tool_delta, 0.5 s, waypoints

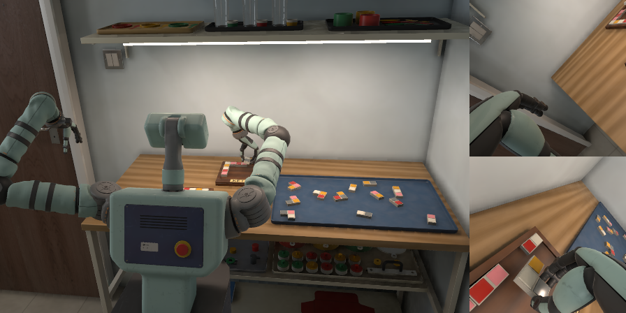R 27 738 1582, -23 97 2, 97 23 -10, 20, tips 12 23 104, 18 55 105, 4 56 105. L -588 551 1347, 0 100 0, -14 0 -99, 81, tips 13 10 103, 18 -89 104, 3 -90 105. Base. Camera 1643, -1 41 91, 100 3 0

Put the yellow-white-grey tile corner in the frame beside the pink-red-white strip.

R506440525502502503486t501510497i500493498m500496499 L500500500500500500500 B500500500
